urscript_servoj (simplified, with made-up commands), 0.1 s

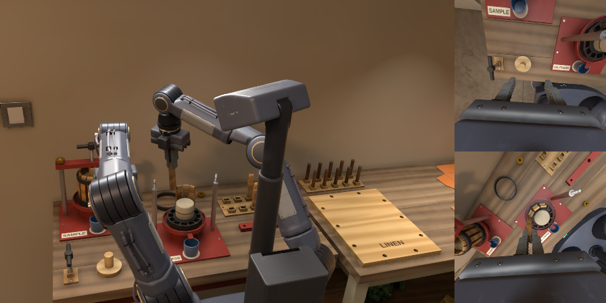R joints -45 50 12 40 -28 107 93, 453 105 265, 8 -9 -99, -70 -71 1, 7. L joints 6 -7 10 101 -19 88 5, 331 286 211, 0 0 -100, -1 -100 0, 62. Torso joints 430. Base. Camera -809 387 988, 83 -30 -46, -30 -95 7
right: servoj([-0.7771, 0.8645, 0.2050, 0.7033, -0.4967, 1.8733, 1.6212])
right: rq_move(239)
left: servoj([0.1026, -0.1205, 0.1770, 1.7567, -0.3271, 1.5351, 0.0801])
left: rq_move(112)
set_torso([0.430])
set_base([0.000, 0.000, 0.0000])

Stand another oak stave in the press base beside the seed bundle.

right: servoj([-0.7422, 0.8285, 0.2046, 0.8967, -0.4756, 1.7217, 1.6815])
right: rq_move(255)
set_base([0.000, 0.000, 0.0004])
